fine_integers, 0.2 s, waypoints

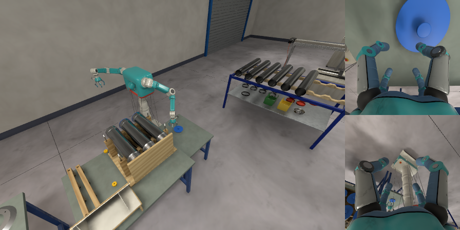R 390 -397 527, -3 5 -100, -99 13 4, 76, tips 0 -44 123, 44 0 123, 0 44 123, -44 0 123. L -74 584 86, -2 -3 -100, -66 75 0, 75, tips 0 44 123, 44 0 123, 0 -44 123, -44 0 123. Base. Camera 863 1670 1464, -50 -58 -64, -73 68 -4
39006,-39739,52740,-20618,23586,874,7557,0,-4448,12276,4434,0,12315,0,4448,12284,-4421,0,12294,-7351,58433,8643,11025,-29092,238,7491,0,4411,12334,4352,0,12275,0,-4419,12314,-4411,0,12302,0,0,0

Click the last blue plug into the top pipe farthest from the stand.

39011,-39739,52727,-20621,23587,875,7590,0,-4509,12274,4509,0,12310,0,4471,12285,-4438,0,12294,-10648,61922,8742,11780,-29153,66,7459,0,4366,12329,4385,0,12277,0,-4458,12243,-4445,0,12304,-1,0,1
